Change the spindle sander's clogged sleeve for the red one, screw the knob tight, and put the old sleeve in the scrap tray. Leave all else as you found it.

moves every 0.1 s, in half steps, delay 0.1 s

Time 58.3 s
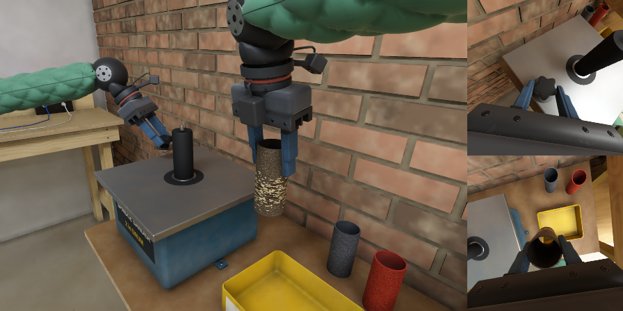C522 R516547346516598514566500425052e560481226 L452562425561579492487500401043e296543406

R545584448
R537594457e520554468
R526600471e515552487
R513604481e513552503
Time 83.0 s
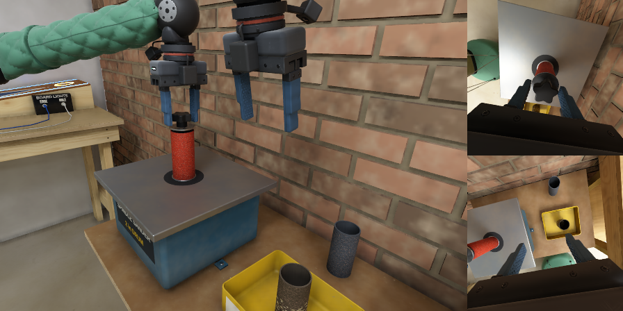C522 R511528351516598513567499425079e556473229 L469541397500600500575500566055e347511415

hold
hold
hold
L499496496500500500479
hold
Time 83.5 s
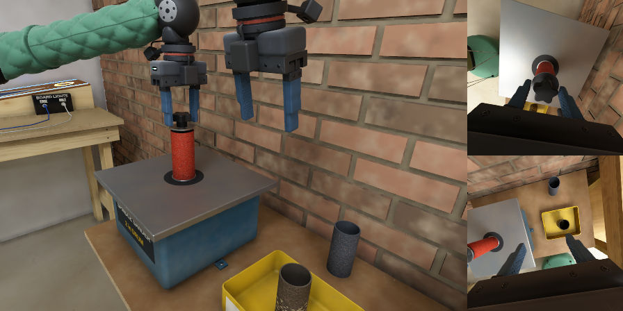C522 R512528351516598513567499425079e556473229 L469541397500600500573500568055e347511415

hold
hold
hold
L500498497500528500500
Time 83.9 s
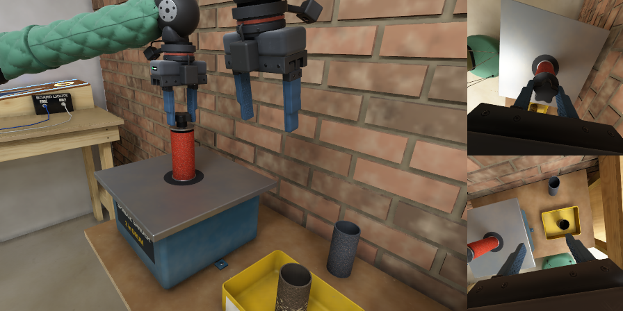C522 R512528351516598513567499425079e556473229 L469541397500600500573500568043e347511415

L500498497502574499500
L500498497502606499500e511514501
L500498497502618499500
L500498497502616499500
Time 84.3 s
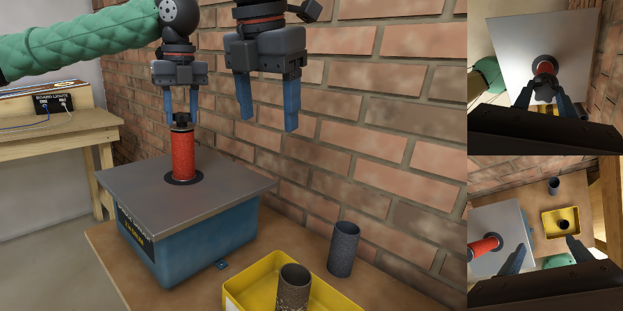C522 R512528351516598513567499425079e556473229 L469541397500600500595500531043e348513416

L500498497502616499500e511516501
L500498497500616497500
L500498497500618497500
L500498497500618497500e508516501
